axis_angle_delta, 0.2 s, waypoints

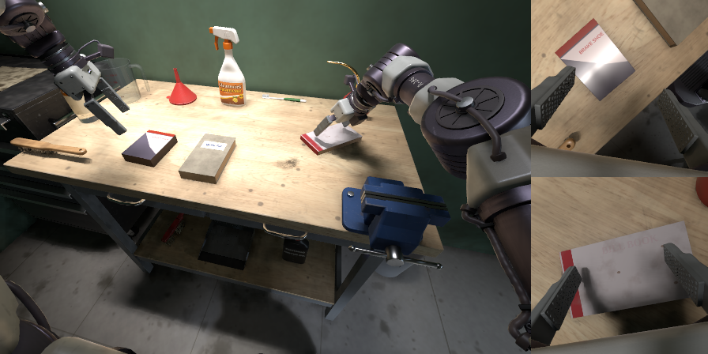R 798 -45 952, 40 34 -85, 65 -76 0, 104. L 553 497 1055, 18 -29 -94, -84 -54 0, 104. Camera 136 21 1357, 69 16 -71, 23 -97 0

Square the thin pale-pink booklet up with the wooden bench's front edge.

right position: -0.1 0.0 -0.1
left position: 0.0 0.0 0.0
